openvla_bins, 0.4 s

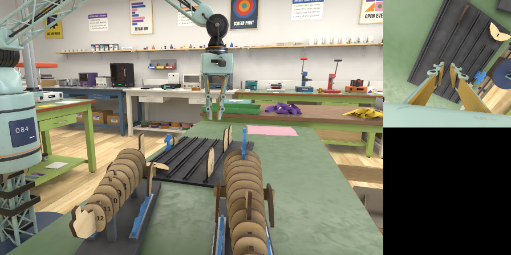R 95 -56 1061, -1 98 21, -100 0 -7, 22. Camera 363, 0 -98 -22

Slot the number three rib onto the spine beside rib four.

172 124 206 128 186 140 32
